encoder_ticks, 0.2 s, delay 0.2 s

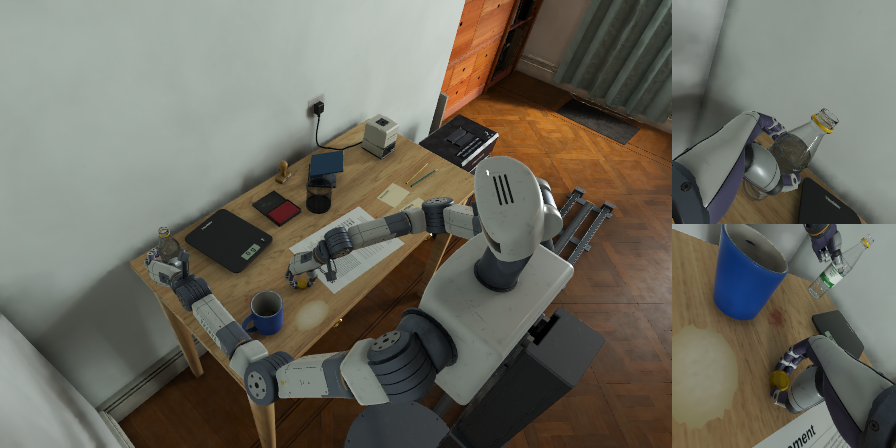R joints 53 20 -79 89 -141 53 -153, 532 53 15, 0 0 -100, 70 72 0, 26, tips 15 24 124, 24 64 125, 6 65 125, -10 40 60, -21 40 55. L joints 39 23 -19 53 -155 15 -98, 817 326 126, 74 -58 -35, -62 -79 0, 55, tips 14 -12 124, 23 -81 125, 6 -82 125, -10 -40 59, -21 -40 53. Torso joints 798. Base. Camera -51 565 1145, 45 -50 -73, -69 -72 7
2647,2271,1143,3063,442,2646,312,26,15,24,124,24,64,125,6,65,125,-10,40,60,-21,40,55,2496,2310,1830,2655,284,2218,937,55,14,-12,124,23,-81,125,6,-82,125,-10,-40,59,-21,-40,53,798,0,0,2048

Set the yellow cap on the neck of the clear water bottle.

2699,2289,1154,3118,505,2690,291,11,16,37,122,23,59,124,6,58,123,-10,40,58,-21,40,53,2405,2329,1878,2874,239,2338,976,40,16,-33,121,23,-70,124,6,-72,123,-10,-41,57,-21,-41,52,798,0,0,2048
